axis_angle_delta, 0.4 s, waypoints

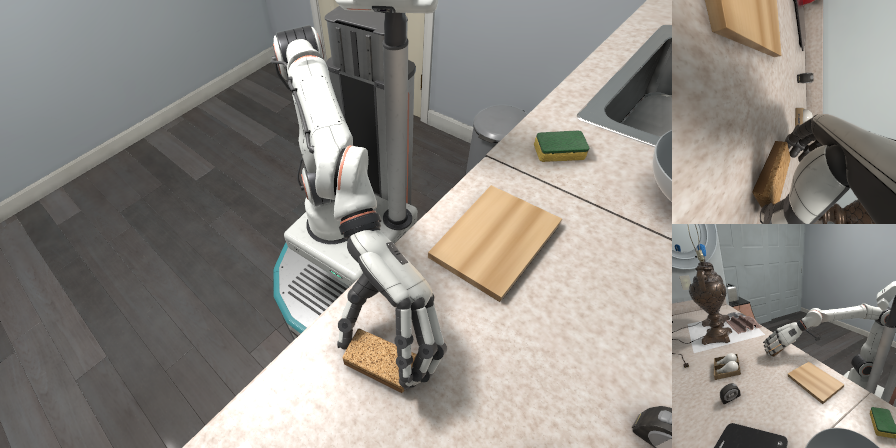R 426 452 29, 71 14 -69, -17 98 1, 99, tips 21 7 177, 30 128 178, 5 127 178, -17 124 173, -39 125 156. Camera 624 625 671, -44 -47 -76, -63 77 -12

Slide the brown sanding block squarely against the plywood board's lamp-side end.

position: -6.8 3.5 0.0; rotation: -0.05 0.02 -1.00 7.3; gripper: 8.4; thumb: 0.0 1.1 0.0; index: 0.0 -0.9 0.0; middle: 0.1 -0.2 0.0; ring: 0.0 0.0 0.0; little: 0.0 0.1 0.0
